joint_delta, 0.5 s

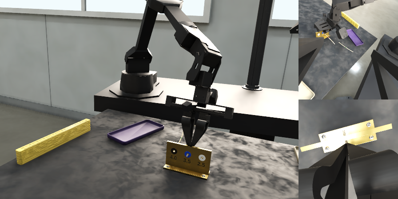R joints 36 33 83 163 -54 54, 512 -200 854, 30 -8 -95, -16 -99 3, 0. L joints 61 -10 116 43 7 137, 283 39 1107, 38 -85 -37, -91 -42 3, 66. Camera 1075 -161 1130, -93 -23 -29, -26 97 4

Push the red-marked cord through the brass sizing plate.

R500500500500500499527
